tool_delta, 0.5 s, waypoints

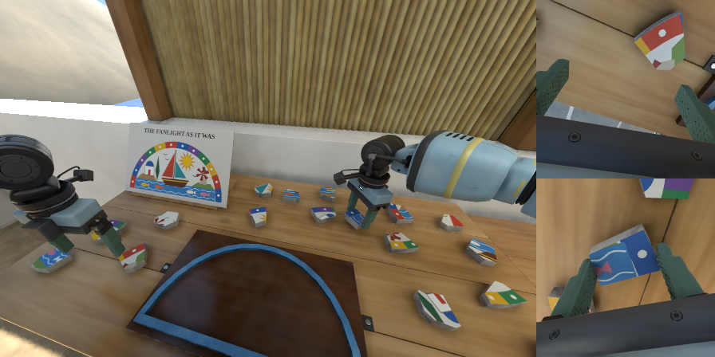R 268 386 384, 0 100 0, -19 0 98, 62. L -379 335 238, 0 100 -1, 100 0 -7, 110. Base. Camera 426, 0 55 84, 100 0 0

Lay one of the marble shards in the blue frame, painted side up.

R558431457500500560476 L500500499500501500500 B500500500
